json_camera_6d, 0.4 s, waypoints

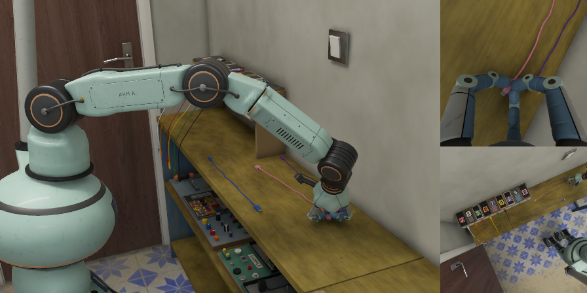R 289 183 1344, 8 59 80, 88 -42 22, 5, tips 0 -14 133, 4 2 131, -11 8 133. Base. Camera 1460, -5 -93 -37
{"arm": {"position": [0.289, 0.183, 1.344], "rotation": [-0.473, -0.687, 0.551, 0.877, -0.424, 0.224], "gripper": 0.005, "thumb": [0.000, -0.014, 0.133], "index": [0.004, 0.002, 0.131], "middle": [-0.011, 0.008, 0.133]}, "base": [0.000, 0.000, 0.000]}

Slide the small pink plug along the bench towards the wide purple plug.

{"arm": {"position": [0.284, 0.204, 1.308], "rotation": [-0.319, -0.720, 0.616, 0.929, -0.367, 0.052], "gripper": 0.000, "thumb": [0.000, -0.010, 0.131], "index": [0.004, 0.003, 0.131], "middle": [-0.009, 0.003, 0.131]}, "base": [0.000, 0.000, 0.000]}
